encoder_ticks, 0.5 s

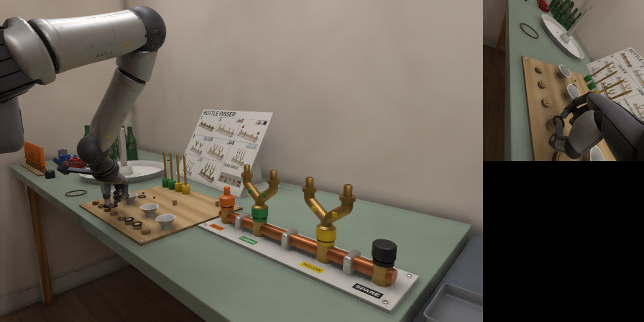R joints 112 -1 33 129 14 48 -42, 329 67 23, -3 4 -100, 81 59 0, 6, tips 14 25 90, 16 51 92, 5 37 58, -8 35 52. Torso joints 760. Base. Camera -16 -775 318, 69 70 -20, 71 -71 -1
3327,2038,2428,3520,2211,2592,1567,6,14,25,90,16,51,92,5,37,58,-8,35,52,760,0,0,2048

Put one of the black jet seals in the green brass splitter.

3315,2050,2421,3505,2186,2561,1565,4,14,27,89,16,49,91,5,37,58,-8,35,51,760,0,0,2048
